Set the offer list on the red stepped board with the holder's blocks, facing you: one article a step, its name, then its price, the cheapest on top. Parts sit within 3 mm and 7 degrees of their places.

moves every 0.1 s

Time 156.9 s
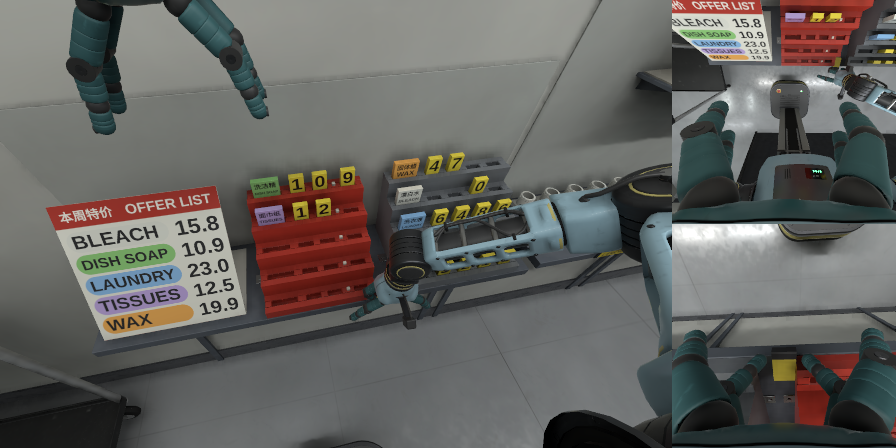C549 R532658325498600509401500483112t518416621i519584622m481529631r481471631e594561304 L467535315500600500598500521111t519566631i519434631m481434631r481566631e425495252 E489549

hold
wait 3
R499502499
R499504500
R499506500
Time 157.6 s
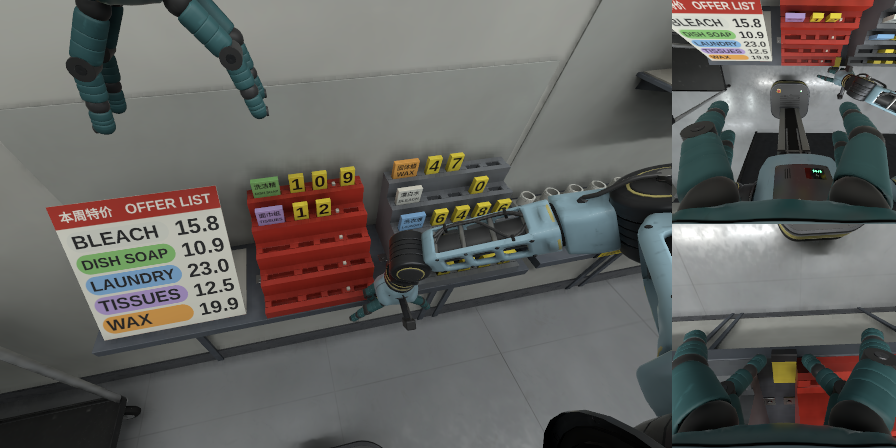C549 R532659325498600509401500483112t518416621i519584622m481529631r481471631e594561304 L467535315500600500598500521111t519566631i519434631m481434631r481566631e425496253 E489549

R499506500
R500507500
R500506499
hold
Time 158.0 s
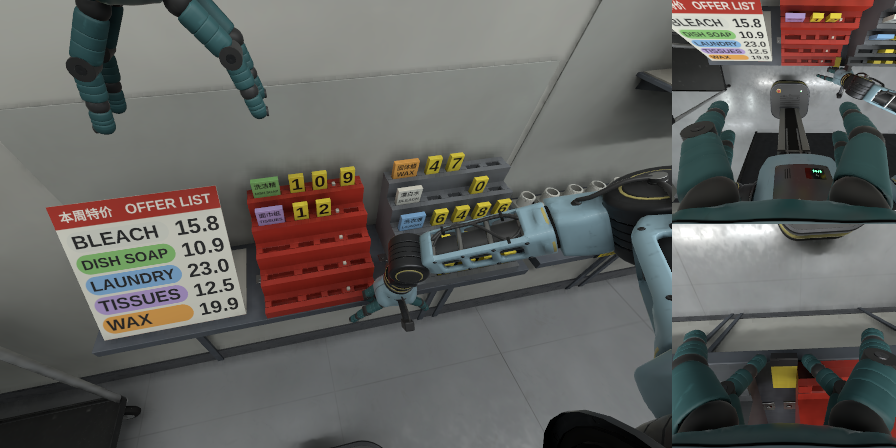C549 R532661326498600509401500484112t518416621i519584622m481529631r481471631e593563304 L467535315500600500598500521111t519566631i519434631m481434631r481566631e425495252 E489549

hold
hold
hold
Rm500491500r500509500
hold
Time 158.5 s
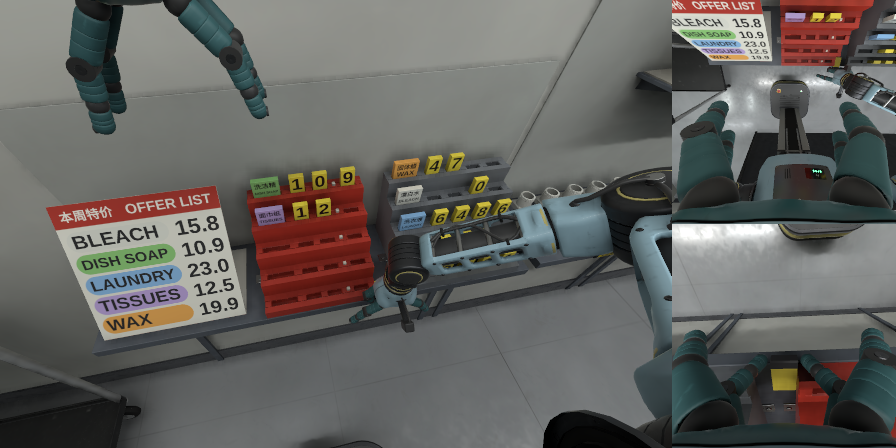C549 R532662325498600509401500483112t518416621i519584622m481527631r481473631e593563305 L467535315500600500598500521111t519566631i519434631m481434631r481566631e425495252 E489549

hold
Rm500496500
Rm500494499r500507499
Rm500491498r500509498
Rm500489497r500512498
Rm500487496r500513497
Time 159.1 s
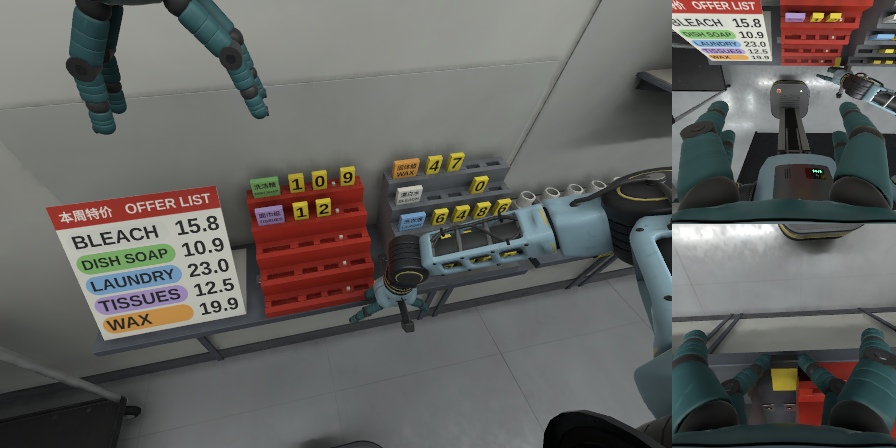C549 R532662325498600509401500483112t518416621i519584622m481522632r481478632e593563305 L467535315500600500598500521111t519566631i519434631m481434631r481566631e425496253 E489549

Rm500486496r500514496
hold
hold
R500496499
R501492498
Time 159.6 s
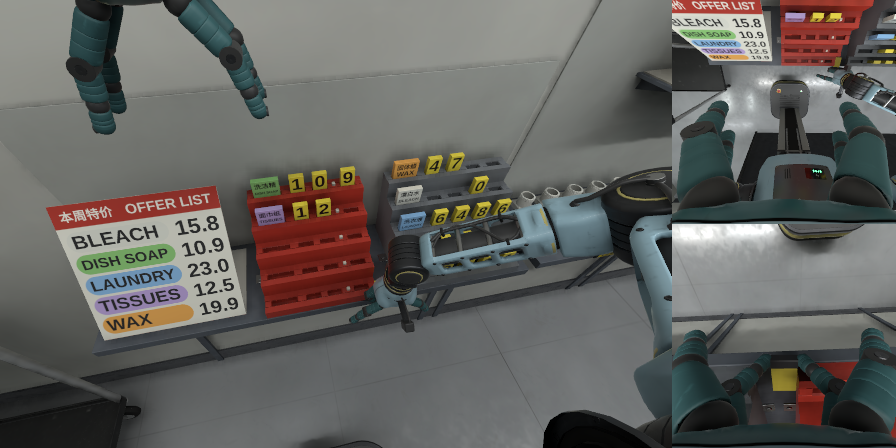C549 R532662325498600509401500483112t518416621i519584622m481522632r481479632e593563304 L467535315500600500598500521111t519566631i519434631m481434631r481566631e425495252 E489549

R502484496
R503476494
R506465492
R508456490e518479489
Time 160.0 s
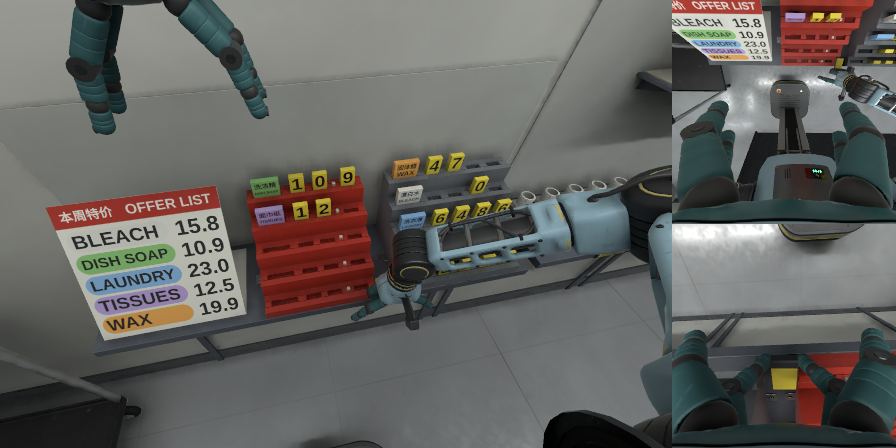C549 R533655324498600509401500483112t518416621i519584622m481522632r481479632e597560303 L467535315500600500598500521111t519566631i519434631m481434631r481566631e425495252 E489549

R509451491
R510450491
R509454493
R507461495
